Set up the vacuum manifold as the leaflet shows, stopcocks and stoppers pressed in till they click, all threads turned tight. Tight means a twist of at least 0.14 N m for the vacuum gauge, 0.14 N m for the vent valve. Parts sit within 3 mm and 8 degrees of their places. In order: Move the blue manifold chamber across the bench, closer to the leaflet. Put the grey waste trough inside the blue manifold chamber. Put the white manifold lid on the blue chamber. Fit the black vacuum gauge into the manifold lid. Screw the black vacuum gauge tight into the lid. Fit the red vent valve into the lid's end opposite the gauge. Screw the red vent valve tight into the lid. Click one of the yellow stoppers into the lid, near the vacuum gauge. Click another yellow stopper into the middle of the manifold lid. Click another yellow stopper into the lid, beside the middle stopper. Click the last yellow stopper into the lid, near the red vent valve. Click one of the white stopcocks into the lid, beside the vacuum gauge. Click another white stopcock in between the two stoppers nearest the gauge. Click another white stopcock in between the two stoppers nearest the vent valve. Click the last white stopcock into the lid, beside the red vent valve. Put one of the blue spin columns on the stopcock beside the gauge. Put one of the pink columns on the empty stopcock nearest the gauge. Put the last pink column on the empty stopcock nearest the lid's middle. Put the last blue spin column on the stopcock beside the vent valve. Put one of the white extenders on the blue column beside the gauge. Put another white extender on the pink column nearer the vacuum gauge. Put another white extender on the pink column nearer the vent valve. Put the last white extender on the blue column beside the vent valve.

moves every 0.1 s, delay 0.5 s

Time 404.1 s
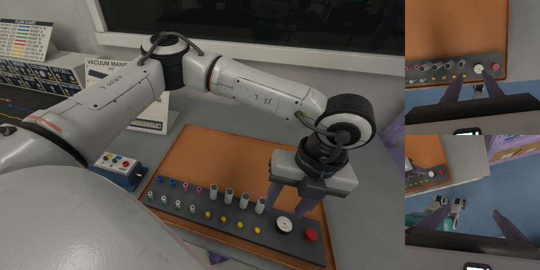C541 R599533225500600500577500436128e587482153 L549604297499600499596501473058e484529333 E540542

hold
hold
L500509502
L500518502
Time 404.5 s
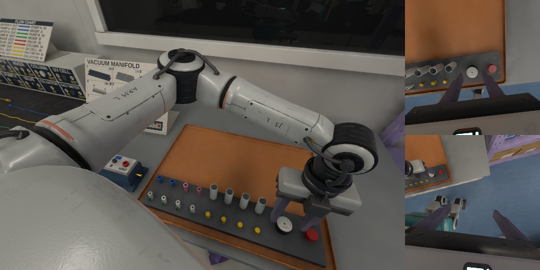C541 R599533225500600500577500436128e587482153 L553613295499600499596500470058e489534331 E540542

L500521501
L500518500
L500511500
hold
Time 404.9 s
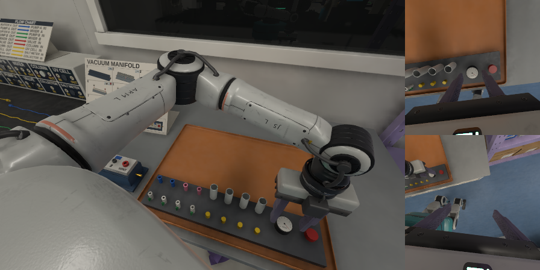C541 R599533225500600500577500436128e587482153 L553614295500600500596500471058e489535331 E540542

hold
L500500500500500500460
L500500500500500500460
L500500500500500500460
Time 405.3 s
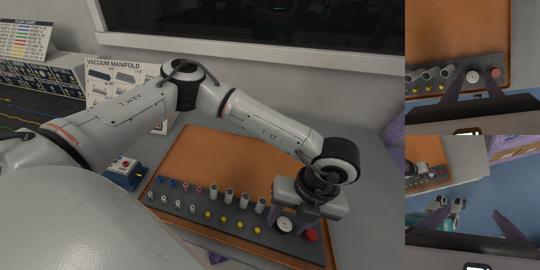C541 R599533225500600500577500436128e587482153 L553622296500600500596500471058e489539331 E540542

hold
L500499500500500500460
L500500500500500500490
L500500500500500500490
L500500500500500500490
hold
